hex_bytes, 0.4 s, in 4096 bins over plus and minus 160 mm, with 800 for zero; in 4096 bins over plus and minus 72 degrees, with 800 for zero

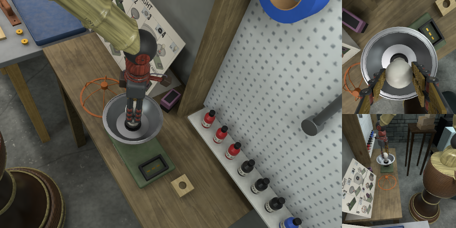R 6 796 495, 0 100 -1, -1 -1 -100, 55. Base. Camera 1896, 13 85 52, 99 -15 0

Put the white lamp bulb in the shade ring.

8098008638008008009FA800800800
